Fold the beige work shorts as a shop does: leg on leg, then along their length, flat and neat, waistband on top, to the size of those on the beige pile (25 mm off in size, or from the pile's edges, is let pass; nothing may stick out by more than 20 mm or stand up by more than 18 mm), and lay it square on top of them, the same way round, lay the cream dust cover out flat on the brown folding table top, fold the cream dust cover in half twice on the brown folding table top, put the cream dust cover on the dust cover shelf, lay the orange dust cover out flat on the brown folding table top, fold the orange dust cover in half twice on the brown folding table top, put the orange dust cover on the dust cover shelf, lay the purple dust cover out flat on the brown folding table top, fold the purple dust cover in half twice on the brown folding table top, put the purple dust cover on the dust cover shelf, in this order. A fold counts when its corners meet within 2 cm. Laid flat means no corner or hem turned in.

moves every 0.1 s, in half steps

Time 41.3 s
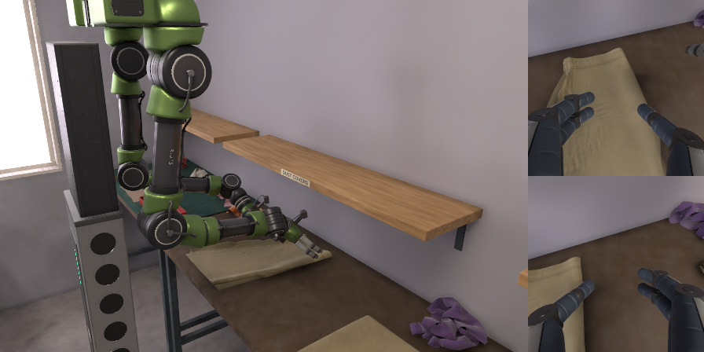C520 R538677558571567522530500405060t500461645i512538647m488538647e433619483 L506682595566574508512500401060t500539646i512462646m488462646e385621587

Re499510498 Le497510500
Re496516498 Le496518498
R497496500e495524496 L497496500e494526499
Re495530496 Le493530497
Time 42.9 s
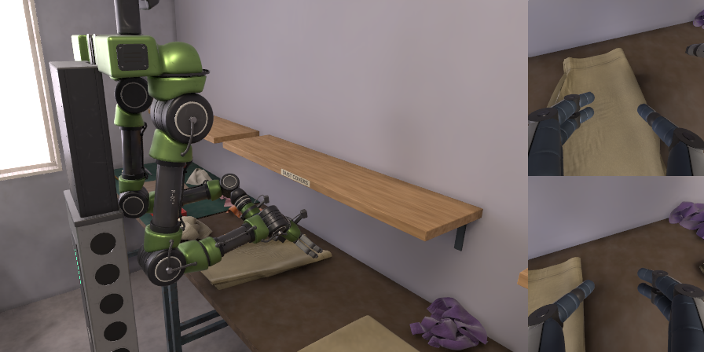C520 R538676558571567522530500405060t500461645i512538647m488538647e431644482 L506682595566574508512500401060t500539646i512462646m488462646e383646586

R499500498e505558504 Le507558503
Re505554504 Le507554503
Re505548504 L499500498e507546503
Re505538504 Le506538501
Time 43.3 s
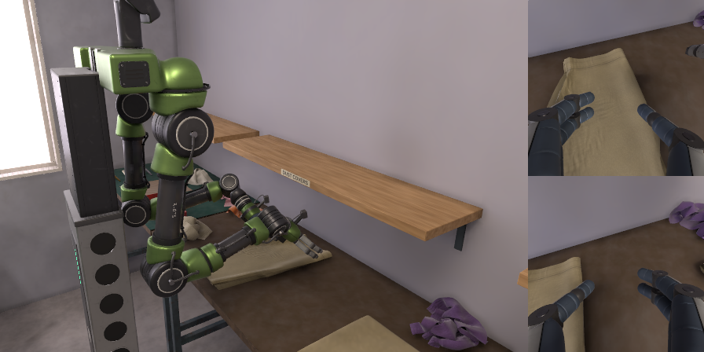C520 R538677558571567522530500405060t500461645i512538647m488538647e432653483 L506682595566574508512500401060t500539646i512462646m488462646e384655586

R498500501 L497502500
Re504522502 Le503520500
hold
hold
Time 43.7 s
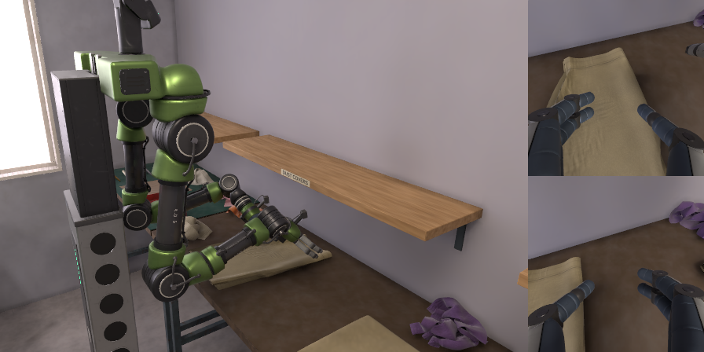C520 R538677558571567522530500405060t500461645i512538647m488538647e432657483 L506682595566574508512500401060t500539646i512462646m488462646e384658587

hold
hold
R499506513503504508500t500504500i500496500m500496500 L506504508494488502500t500496500i500504500m500504500
R499512526508510514500t500505500i500495500m500495500 L513508518485476503500t500495500i500505500m500505500
R500516537510514520500t500505500i500495500m500495500 L517510527479466505500t500495500i500505500m500505500
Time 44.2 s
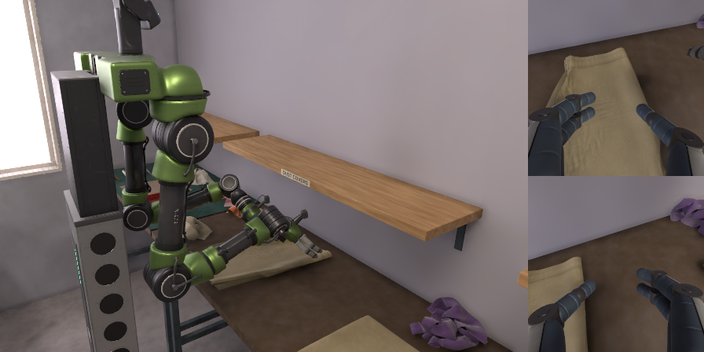C520 R538678560569569522528502404055t500464645i512535647m488535647e434657484 L506682596565575510517498401054t500536646i512465646m488465646e385659587

R501518542511516522500t500505500i500495500m500495500 L520512530477462506500t500495500i500505500m500505500
R503518545512518523500i500498500m500497500 L521512532477460506500t500497499i500502500m500502500
R500518544512516523500t500511497i500491498m500491498 L521512532477460506500t500489498i500508499m500508499
R500518544512516523500t500504499i500497499m500496499 L519512533476460505500t500497500i500502500m500502500
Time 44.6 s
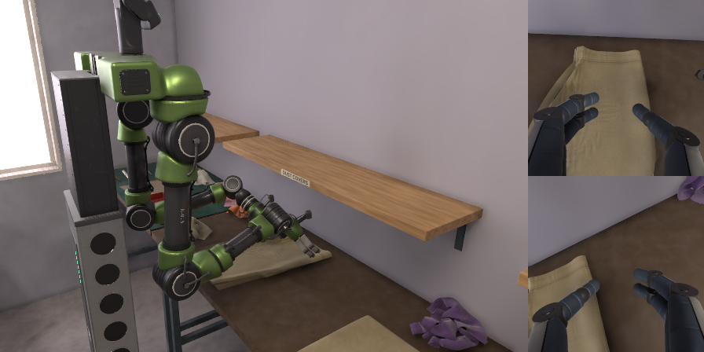C520 R538681567562576520518511402043t500470645i512530646m488530647e440658487 L510685601560579513537487408044t500530645i512470646m488469646e388659587

R500518544514516522500t500499501i500499500m500501500 L519512533476460505500t500491498i500508499m500508499
R500518544514518522500m500503501 L519512533476460505500t500504501i500498501m500498501
R500518544512518523500i500502501 L521512532477460506500
R500518544512516523500 L521512532477460506500
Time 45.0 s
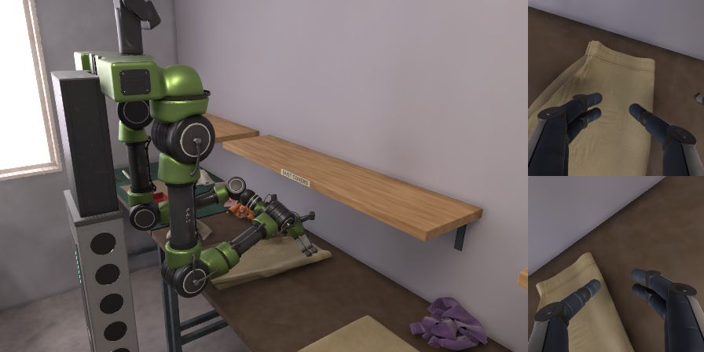C520 R538684574555581520507519402043t500470646i512529646m488530647e445659490 L513687606554583515557477421040t500528645i512472647m488471647e391659588

R502518543512516523500 L521512532477460506500i500498500
R502518543512516523500 L521510532476460505500
R503518545512516523500 L518512531477460506500
R502520543512516523500 L518512531477460506500
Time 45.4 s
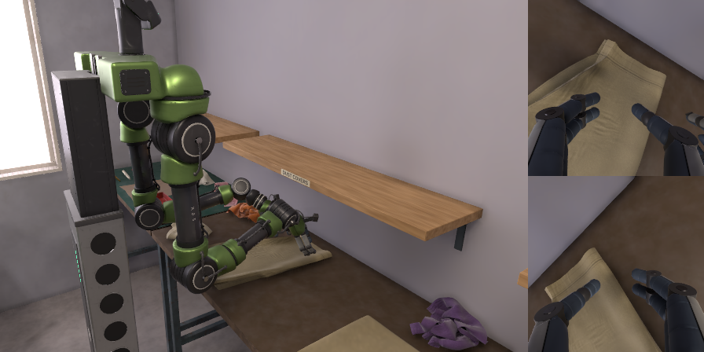C520 R539687581545587521496525403044t500469646i512530647m488530647e450659495 L516689611548587515573471438043t500530645i512470647m488470647e395659589

R502518543514518522500 L521512532479460505500
R501518542514518522500 L521512532479458505500
R502518543514518522500 L522512534477458506500
R501520542513516525500 L522512534476460505500
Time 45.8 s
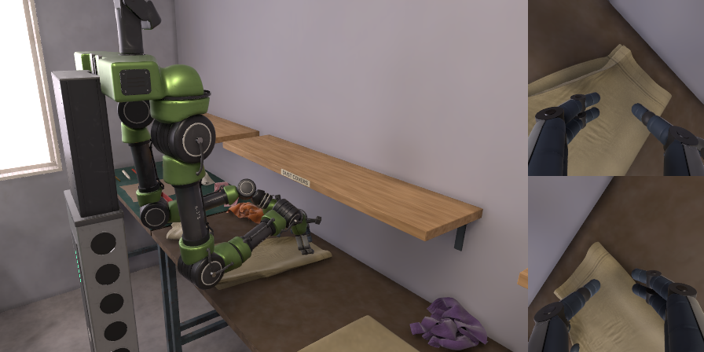C520 R539691588536590523483531406044t500469646i512530647m488530647e454658499 L519691617541590514586467460044t500531646i512470647m488470647e399659591

R503518542512516523500 L522512534477462506500
R517520540506518525500 L531512532478466511500
R531518537499520526500 L540514531479470515500
R543518533493520527500 L547516530480474520500
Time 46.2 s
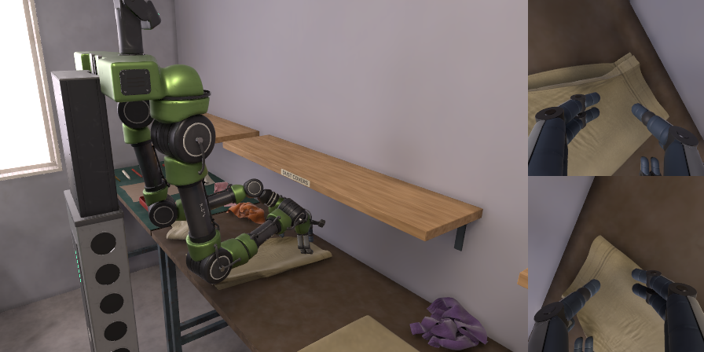C520 R541694594526594524470531410044t500469646i512530647m488530647e460657505 L524694622534594510593469481044t500531646i512470647m488470647e407658593

R550518531491522529500 L552518531481476521500
R551516530491522529500 L552516531479478522500
R551516530491522529500 L552516531479478522500
R551516530491522529500 L552514531479478522500
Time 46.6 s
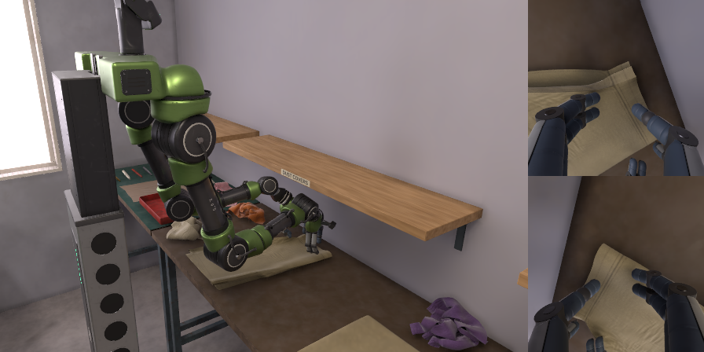C520 R549697599513598517455521413044t500469646i512530647m488530647e471653515 L532697627521598503598479496044t500531646i512470647m488470647e421654598

R550516528490520527500 L548514529481480521500
R537510520492516520500 L535510521486486515500
hold
L505500504498496504500
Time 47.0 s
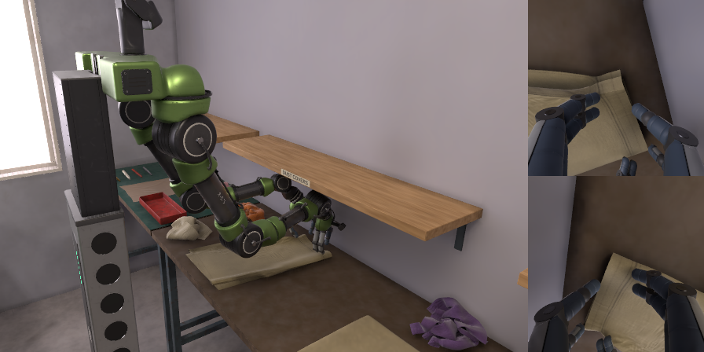C520 R555700603502599512445511417044t500469646i512530647m488530647e480648523 L538699630512599495599489506044t500531646i512470647m488470647e432649603

hold
hold
hold
R501510502495498506500 L503510500497502507500
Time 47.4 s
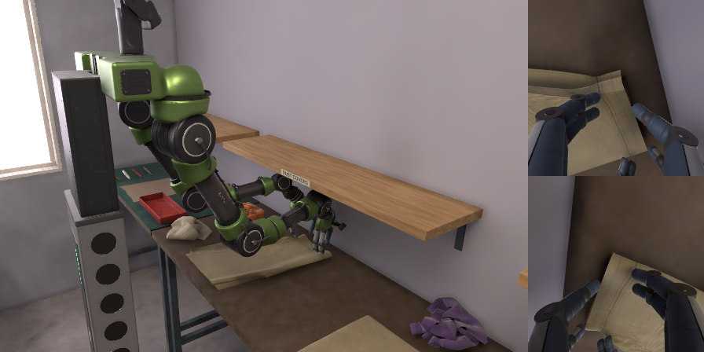C520 R555700603502599512445511417044t500469646i512530647m488530647e481648523 L538699630511599496599489507044t500531646i512470647m488470647e433648603

R502520506489496513500 L504520499493504515500
R503528508486496518500 L507528500491504521500
R503532508484496522500 L508532501489504525500
R503532508484496522500 L508534501489504525500
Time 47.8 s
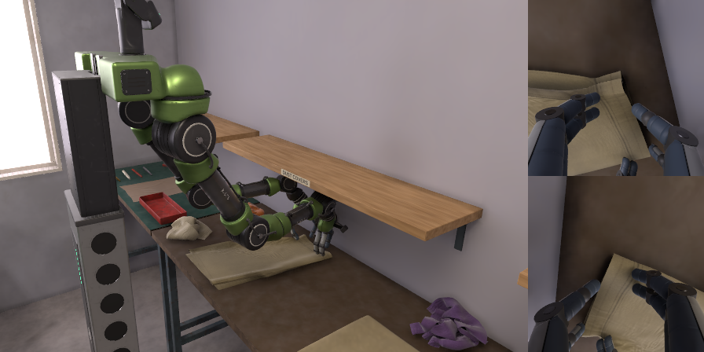C520 R556704604493600505446501416044t500469646i512530647m488530647e486644528 L539703630502600491600499506044t500531646i512470647m488470647e439645605

R503530508484496522500 L506532501490504524500
R501522504 L504522499493502517500
hold
hold
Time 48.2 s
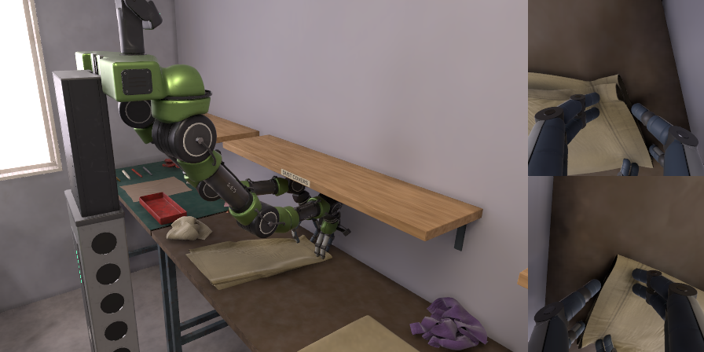C520 R556707605484599498448490415043t500470645i512530647m488530647e492638533 L540707631490599487599510504044t500530645i512469647m488470647e447639608

R496504498498500501500t500499500 Lt500501500i500501500
Rt500499500
hold
Ri500499500
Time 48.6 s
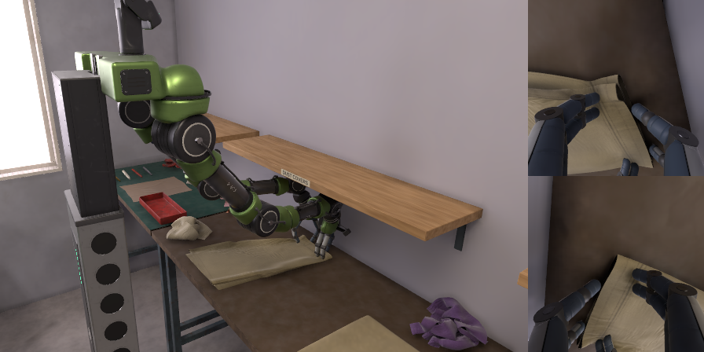C520 R556707605484599498448490415044t500470645i512530647m488530647e492637533 L540707631490599487599511504044t500531645i512470647m488470647e448638608

Rt500498500 Li500501500
Rt500503500i500495500m500496500 L496502498t500496500i500505500m500505500
R495504496t500504500m500495500 Lm500506500
R492504496i500495500m500495500 L495502496t500495500i500505500
Rt500504501i500494500m500495500 L495502496t500495500i500505500m500506500
Rt500504501m500495500 Lt500495500i500506500m500506500
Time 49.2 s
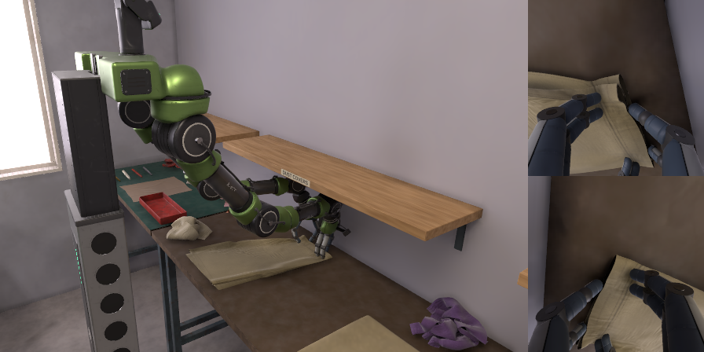C520 R556707605484599498448490415036t500473645i512527647m488525647e492637533 L540707630490599487599511504035t500526645i512472647m488476647e447639608

Rt500504501i500494500m500495500 Lt500495500m500506500
Rt500506500i500494500m500494500 Lt500495500i500506499m500506499
Rt500506500i500493500m500494500 Lt500495500i500506499m500507499
Rt500506499i500493499m500494499 Lt500495500
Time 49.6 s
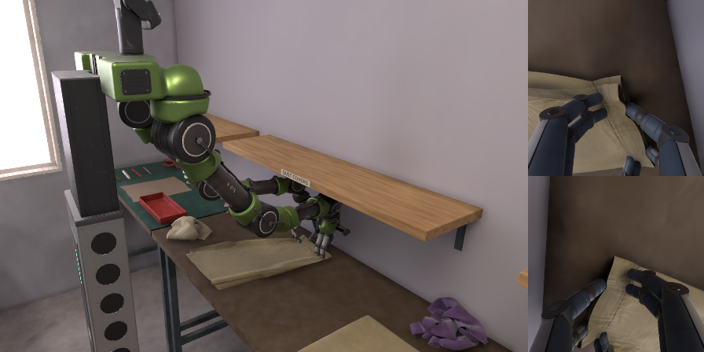C520 R556707604484599498448490415027t500478646i512524648m488519647e492638533 L540707630490599487599511504025t500520646i512474647m488482647e447639608

Rt500506500i500495499m500494500 Lt500495500m500505500
Rt500506500i500497499m500494500 Lt500495500i500505500m500505500
Rt500505500i500498499m500495500 Lt500494500i500505500m500505500
Rt500506499m500494499 Lt500494500i500505500m500506500
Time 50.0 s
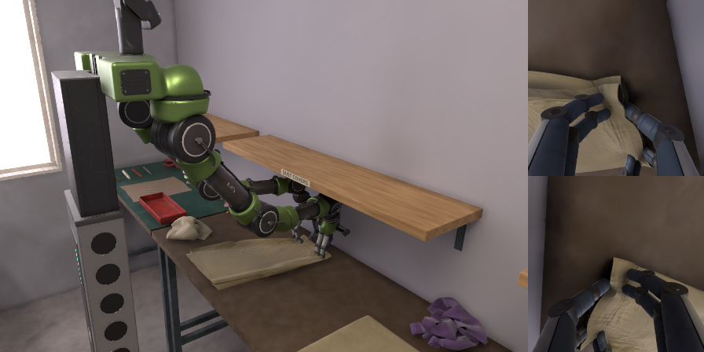C520 R556707604484599497448489415018t500484646i512523647m488515647e492637533 L540707630490599487599511504018t500516646i512475647m488487647e447639608

Rt500506499m500493499 Lt500494500i500501500m500506500
Rt500506500i500499500 Lt500494499m500506499
Rt500505500m500493499 Lt500493499m500507499
Rt500505500m500498499 Lt500494499m500507499
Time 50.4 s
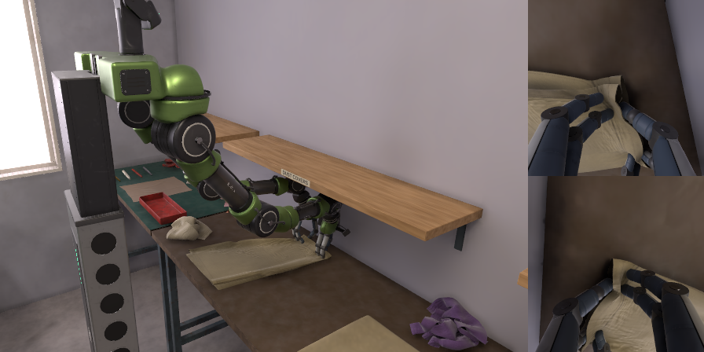C520 R555707604483599497448489415012t500489646i512523647m488513648e492637533 L540707630490599487599511504010t500510646i512475647m488491647e447639608

Rt500506500 Lt500494499m500507499
Rt500506500 Lt500494500m500503499
Rt500507499 Lt500499499i500502499m500505498
R495496496505500494500t500504498i500497499m500496498 L493498497503502493500t500492496i500509498m500511496
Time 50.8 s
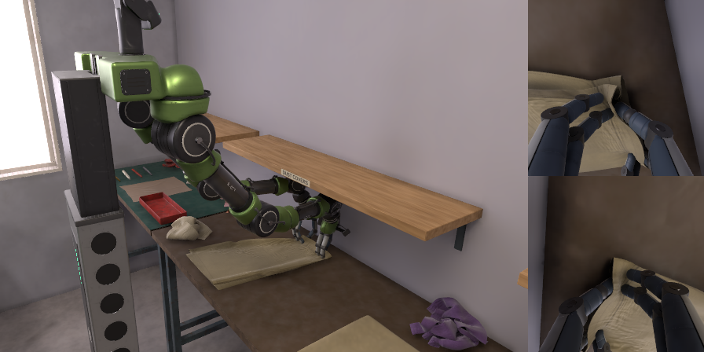C520 R556707604483599497448489415008t500494647i512523647m488514648e492637533 L540707630490599487599511504007t500506646i512475647m488491648e447639608

R490486493511500485500t500510494i500491497m500489496 L488486494508502484500t500484491i500516496m500519492
R485476489516500478500t500517490i500484495m500483493 L483476490511500475500t500476486i500521493m500524488
R481466487520500473500t500522486i500481493m500480491 L480466490515500469500
R479462488522500472500t500519488i500486495 L477462489514500468500m500524488
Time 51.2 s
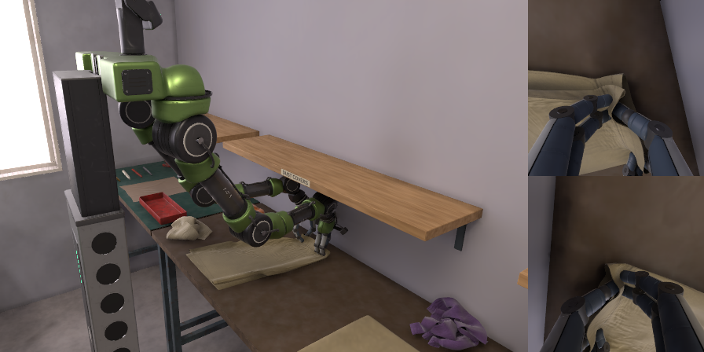C520 R554705604493600504447499415000t500500643i512513644m488511646e485644528 L539704629500600491600501504000t500503644i512487644m488492648e439645605

R479462488522500472500m500480491 L480462490514500468500
R486470491516500478500 L484472492511500475500
L491482494
R496490495
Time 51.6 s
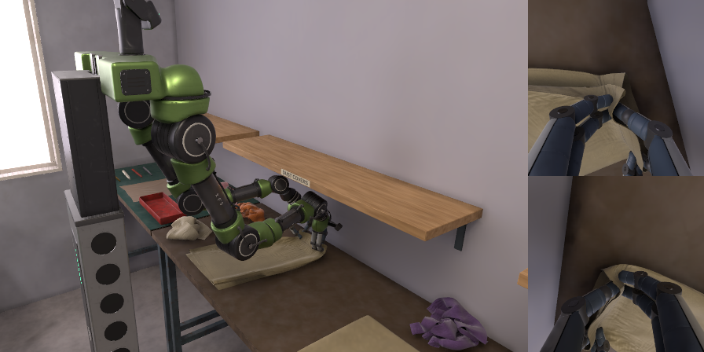C520 R552700602505599514448514416000t500500643i512512644m488511646e477650521 L536700628514599498599486503000t500502644i512488644m488492648e429650601

hold
R499498498
hold
hold
hold
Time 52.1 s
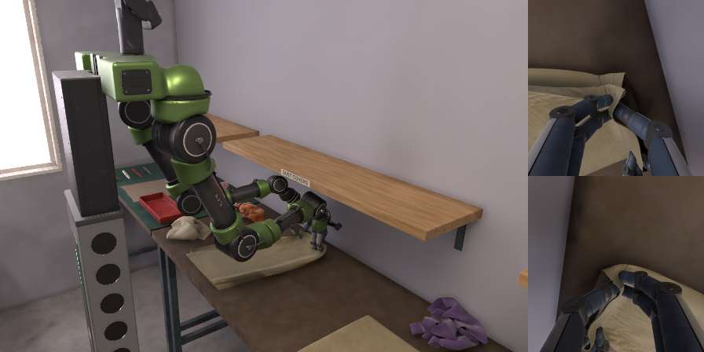C520 R552700602506599514448515416000t500500643i512512644m488511646e477650520 L536699628515599498599485503000t500502644i512488644m488492648e428651601

L497498500
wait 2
R502506503496500505500 L502506503497500507500
R506514505491500511500 L509516506495500514500
R511522509486500515500 L513522508493500517500
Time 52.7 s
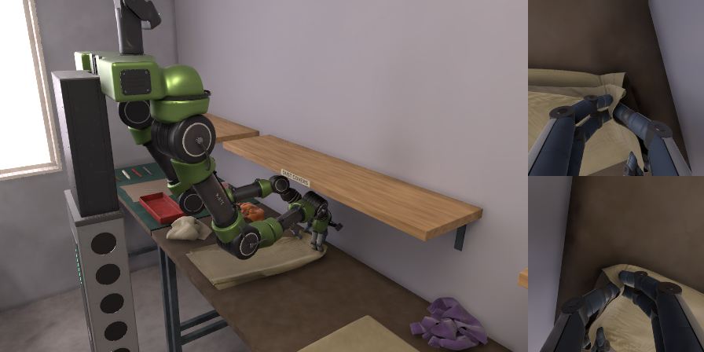C520 R553701603503599512448511415000t500500643i512512644m488511646e478649522 L537701629511599497599489503000t500502644i512488644m488492648e430650602

R514526509486500518500 L516524508492500520500
R514528509486500518500 L516526508491500521500
R513524508486500518500 L513524508491500521500
R508516504 L509516506
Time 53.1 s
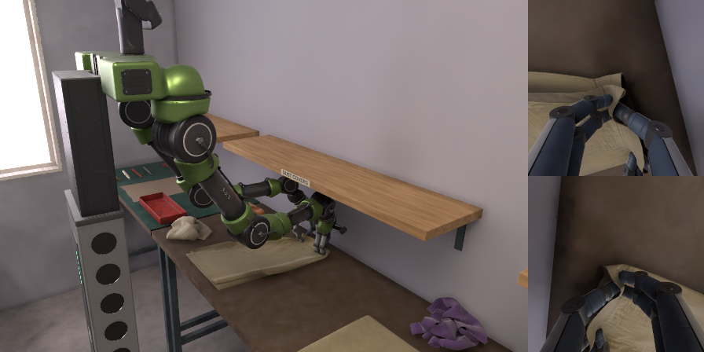C520 R555706604493600504447499415000t500500643i512512644m488511646e485644528 L539705630500600492600500504000t500502644i512488644m488492648e439645605

L504508502
L500502500500500503500
hold
hold
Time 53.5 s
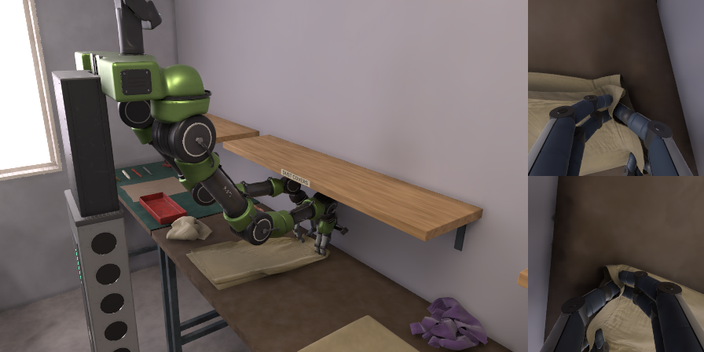C520 R555706604491600502447497415000t500500643i512512644m488511646e487642530 L540706630498600491600503504000t500502644i512488644m488492648e442643606

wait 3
Lt500484490i500507497m500520490
Lt500504498i500495501m500501496
Lt500525502i500481503m500481499
Lt500531502i500477503m500472499
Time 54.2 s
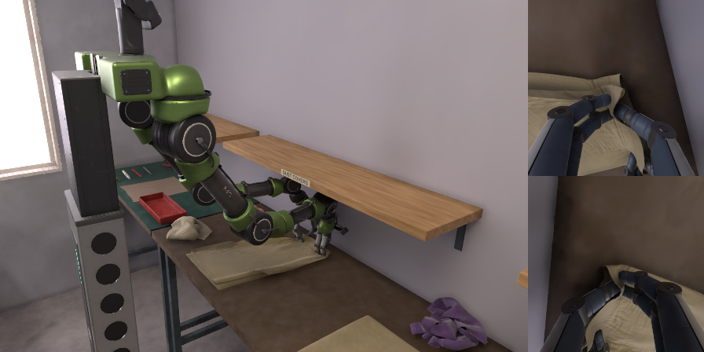C520 R555706604491600502447497415000t500500643i512512644m488511646e487642530 L540706630498600491600503504006t500509643i512482645m488489646e442643606

Lt500531502i500481502m500473500
Lt500516500i500489500m500485500
Li500494500
Lt500501500i500497500
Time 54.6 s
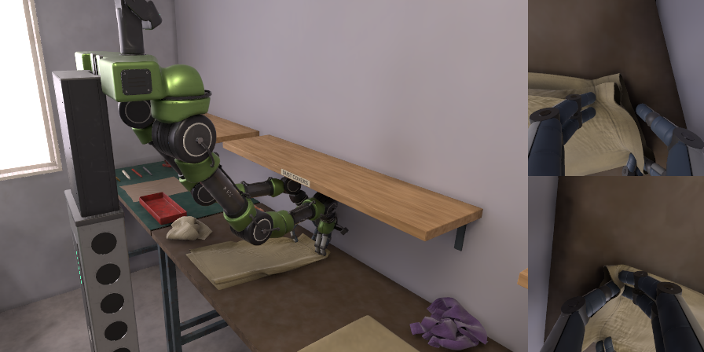C520 R555706604491600502447497415000t500500643i512512644m488511646e487642530 L540706630498600491600503504056t500537645i512464647m488464647e442643606

Li500500501
Li500501500
L496492498505502496500
L493480497511506487500
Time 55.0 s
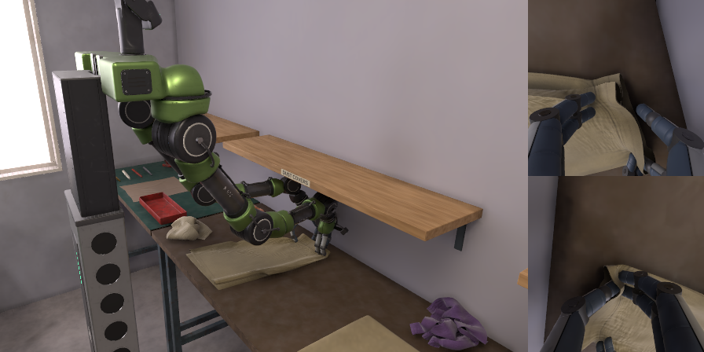C520 R555706604491600502447497415000t500500643i512512644m488511646e487642530 L540706630498600492600502503057t500537645i512464647m488464647e442643606

L489468498516508481500
L486460498520510476500
L487464499521516478500
L488474501521526485500
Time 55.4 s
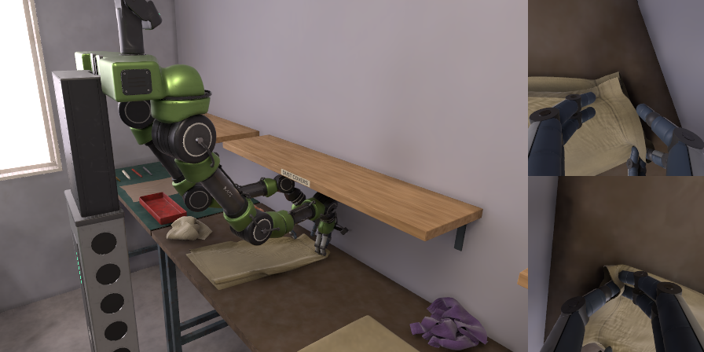C520 R555706604491600502447497415000t500500643i512512644m488511646e487642530 L538701631509600501600491498056t500537645i512464647m488464647e434648603

L491486501519532491500
L491494504519538496500
L492496506518540497500
L492498506519540499500
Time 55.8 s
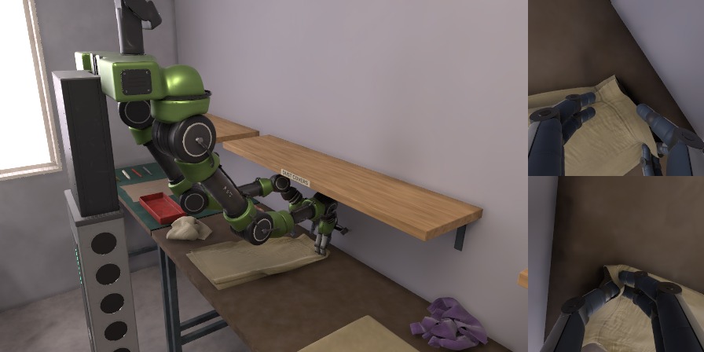C520 R555706604491600502447497415000t500500643i512512644m488511646e487642530 L537699631514599509597489478056t500537645i512464647m488464647e431650602

L491498504517540500500
L491498504517540500500
L491498504516540498500
L491498504518540497500
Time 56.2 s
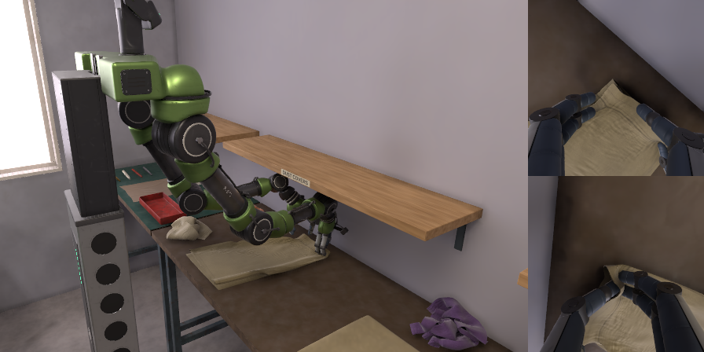C520 R555706604491600502447497415000t500500643i512512644m488511646e487642530 L536699633517597515590491457056t500537645i512464647m488464647e430650602

L491498504518540497500
L494498505519540499500
L492498506517540500500
L492498506517540500500
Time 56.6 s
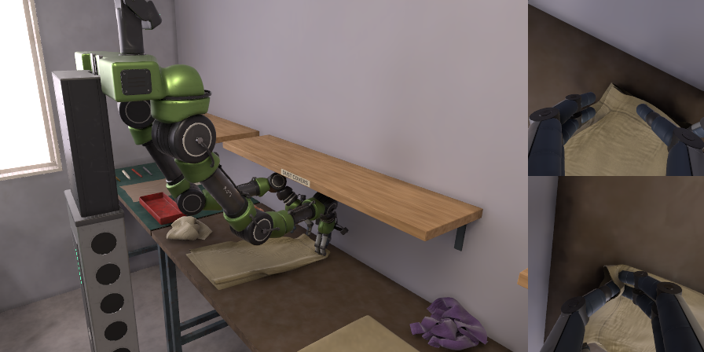C520 R555706604491600502447497415000t500500643i512512644m488511646e487642530 L535699634522595521578496438056t500537645i512464647m488464647e428651602

L494498505514534499500
L494498502
hold
hold
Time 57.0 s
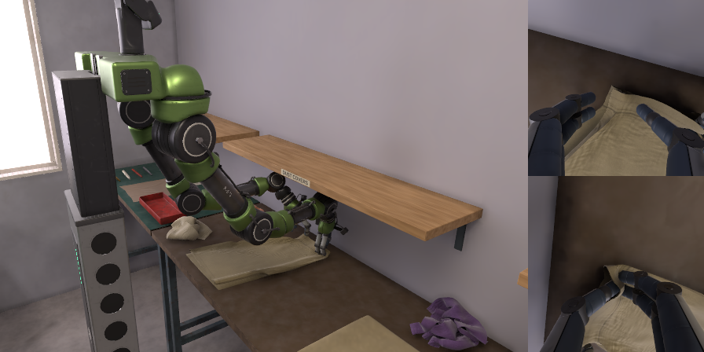C520 R555706604491600502447497415000t500500643i512512644m488511646e487642530 L535699634525594523568500427056t500537645i512464647m488464647e428651602

hold
hold
L500510500495504504500
L501520502493508507500
L504530502490512510500
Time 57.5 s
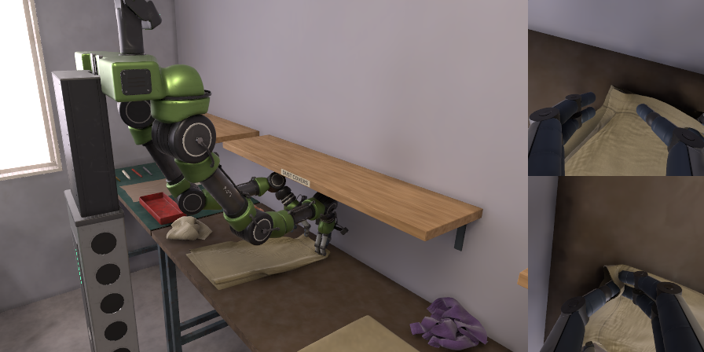C520 R555706604491600502447497415000t500500643i512512644m488511646e487642530 L535700634524595521567500425056t500537645i512464647m488464647e429650603

L504534502488512511500
L503536500488512511500
L501532502488512511500
L500524500
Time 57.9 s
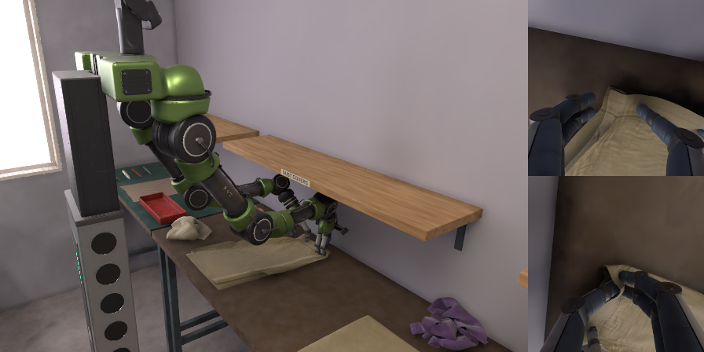C520 R555706604491600502447497415000t500500643i512512644m488511646e487642530 L535706635519597514562499421056t500537645i512464647m488464647e434647606

L500512500
L499504498497502502500
hold
hold
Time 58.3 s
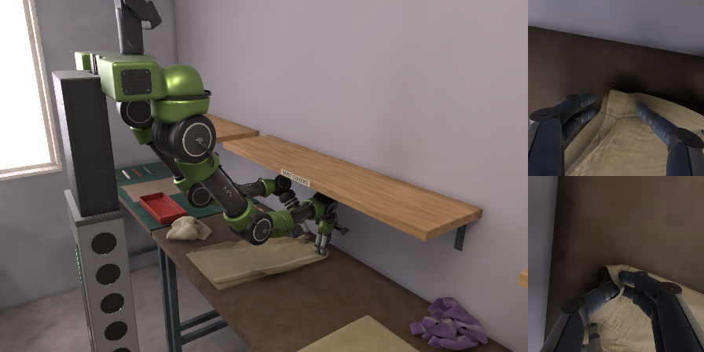C520 R555706604491600502447497415000t500500643i512512644m488511646e487642530 L536707635518598511560498420056t500537645i512464647m488464647e436646608

hold
Lt500496500i500504500m500504500
Lt500495500i500505500m500505500
Lt500495500i500505500m500505500
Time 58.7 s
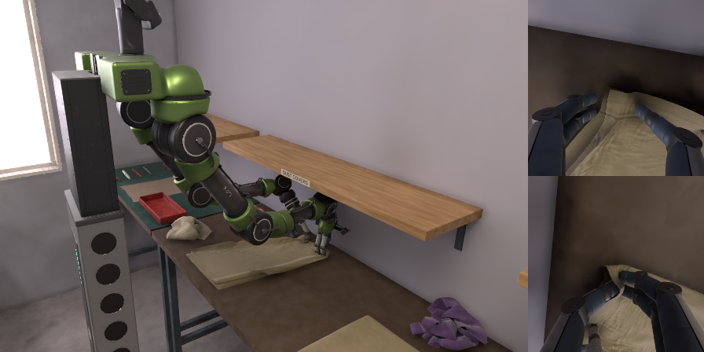C520 R555706604491600502447497415000t500500643i512512644m488511646e487642530 L536707635518598511560498420051t500535645i512467647m488467647e436646608

Lt500495500i500505500m500505500
Lt500495500i500505500m500505500
Lt500495500i500505500m500505500
Lt500495500i500505500m500505500
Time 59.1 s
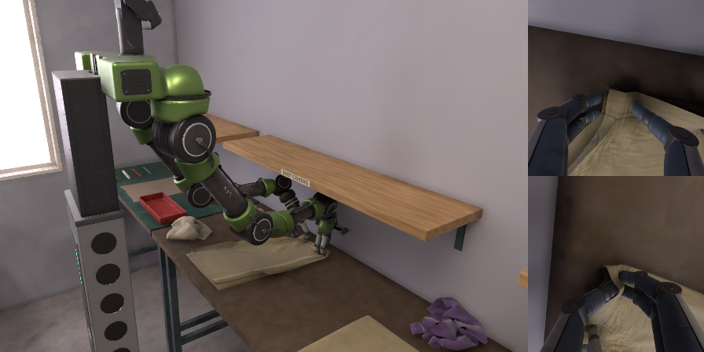C520 R555706604491600502447497415000t500500643i512512644m488511646e487642530 L536707635518598510560498420042t500531646i512473647m488471647e436646608

Lt500495500i500505500m500506500
Lt500495500i500505500m500506500
Lt500495500i500505500m500506500
Lt500494500i500505500m500506500
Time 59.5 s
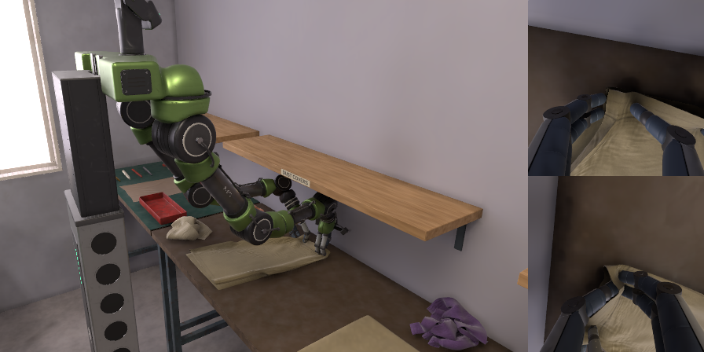C520 R555706604491600502447497415000t500500643i512512644m488511646e487642530 L536707634518598510560498420033t500528646i512478647m488477647e436646608

Li500505500m500506500
Lt500499500i500505500m500506500
Lt500500499i500505500m500507499
Li500505500m500507499
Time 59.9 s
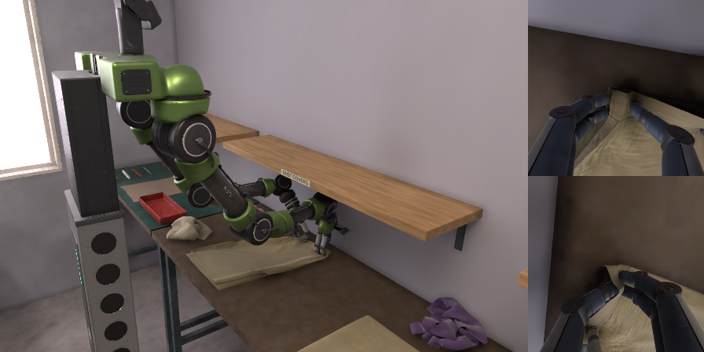C520 R555706604491600502447497415000t500500643i512512644m488511646e487642530 L536707635518598510560498420027t500528646i512484647m488483647e436646608

L497502500i500505500m500507500
Li500506500m500506500
Lt500499500i500506500m500506500
Li500506500m500507499
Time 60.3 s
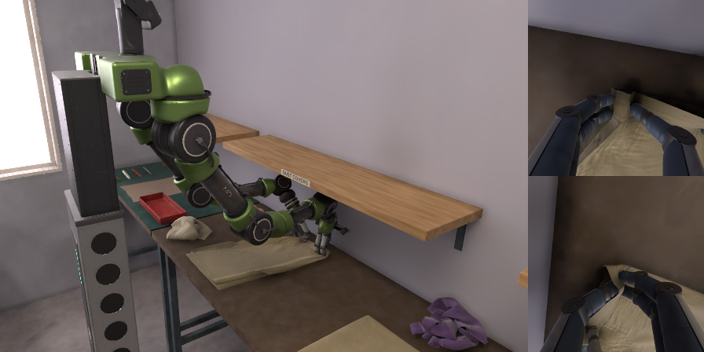C520 R555706604491600502447497415000t500500643i512512644m488511646e487642530 L535707635518598511560498420023t500529645i512489647m488488648e436646608

Li500506499m500507499
Li500507499m500507499
Li500506499m500507499
Li500506500m500506500
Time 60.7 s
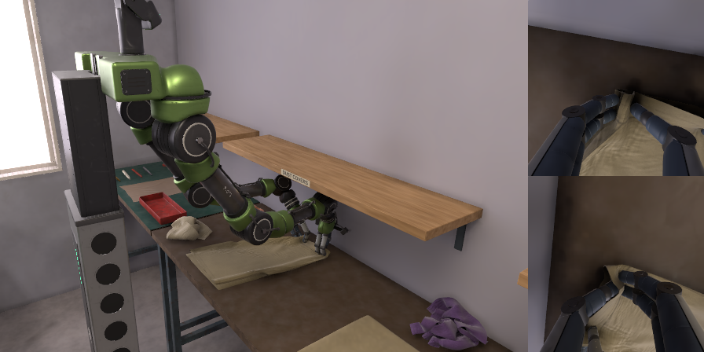C520 R555706604491600502447497415000t500500643i512512644m488511646e487642530 L535707635518598511560498420016t500529646i512496647m488495647e436646608

Li500502500
R496492498504500495500 L495492496506500495500t500493499i500504498m500505498
R491482494507500490500 L490482493510500490500t500484495i500510494m500511493
R486474491512500486500 L486470488515500484500t500476491i500516491m500517490
